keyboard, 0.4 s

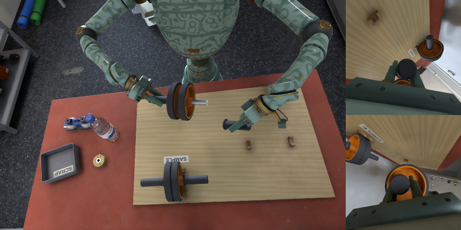R -177 764 411, 80 40 -44, 26 43 87, 30. L 99 769 282, -63 74 -22, -52 -61 -59, 30. Base. Camera 937, -15 90 41, 99 17 0

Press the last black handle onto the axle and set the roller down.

R> d5 f6 s4 i1 x30 L> a9 r14 w40 i9 q6 j12 x10
